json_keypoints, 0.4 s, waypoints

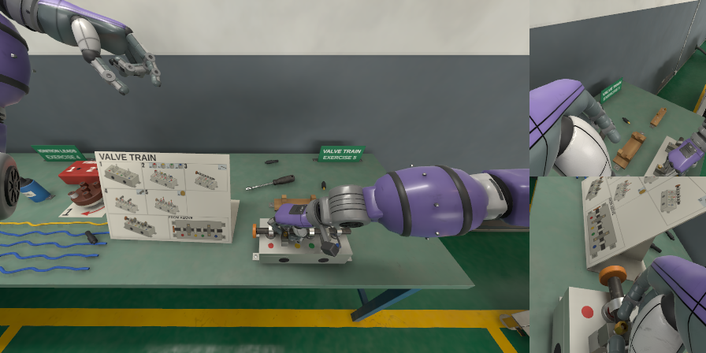R 376 -60 110, 2 3 -100, 52 86 4, 9, tips 17 30 106, 18 64 108, 6 43 73, -10 41 65. L 462 223 488, -41 -49 -77, -77 64 0, 25, tips 15 -19 125, 15 -75 125, 6 -43 74, -10 -40 66. Base. Head 0 42. Camera 117 -1 575, 74 0 -67, 0 -100 0
{"right": {"points": [373.1, -63.1, 230.2, 368.2, -72.2, 109.7, 383.3, -47.1, 110.8], "thumb": [17.1, 29.6, 106.2], "index": [18.2, 64.3, 108.0], "middle": [5.9, 43.5, 73.3], "ring": [-9.8, 40.7, 64.6]}, "left": {"points": [510.2, 281.5, 580.7, 444.3, 237.5, 487.8, 478.9, 208.7, 487.8], "thumb": [14.9, -19.0, 124.9], "index": [14.7, -74.7, 125.5], "middle": [6.4, -43.3, 74.4], "ring": [-9.9, -40.2, 65.8]}, "base": [0.0, 0.0, 0.000], "head": [-0.001, 0.739]}

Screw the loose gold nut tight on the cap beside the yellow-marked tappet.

{"right": {"points": [377.1, -63.8, 231.2, 375.2, -73.3, 110.7, 381.3, -44.5, 111.9], "thumb": [17.5, 29.1, 106.4], "index": [17.2, 64.2, 107.9], "middle": [5.7, 43.6, 73.8], "ring": [-9.8, 40.2, 65.9]}, "left": {"points": [510.0, 282.0, 581.1, 444.2, 238.0, 488.2, 478.7, 209.3, 488.2], "thumb": [15.0, -19.0, 124.9], "index": [14.6, -74.5, 125.4], "middle": [6.3, -43.4, 74.6]}, "base": [0.1, -0.2, -0.001], "head": [-0.002, 0.738]}
